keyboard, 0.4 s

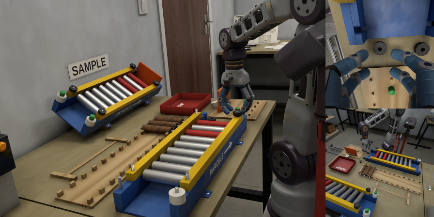R 225 380 1108, 0 100 -1, -87 0 50, 37, tips 18 -26 147, 18 26 147, -18 26 147, -18 -26 147. Camera 434, -3 30 95, 99 10 0

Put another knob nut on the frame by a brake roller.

> a1 f27 w1 i3 l2
